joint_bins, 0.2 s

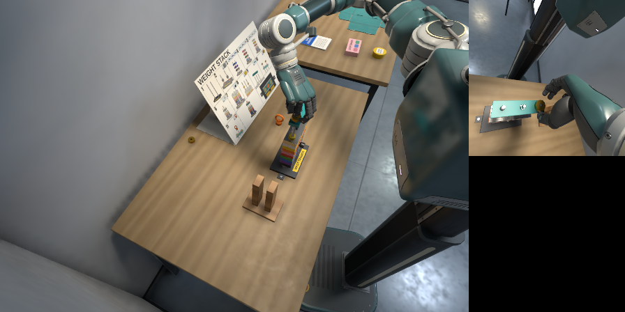R joints 81 75 -87 127 122 -84 -87, 298 -192 296, 0 0 -100, -71 71 0, 38, tips 15 21 124, 24 73 125, 6 73 125, -10 40 66, -21 39 59. Torso joints 765. Base. Camera 338 371 868, 15 -55 -82, -98 -21 -4

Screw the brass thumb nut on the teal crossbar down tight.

135 120 121 125 128 116 111 100 128 128 128 128 128 128 128 128 128 128 128 128 128 128 128 128 128 128 128
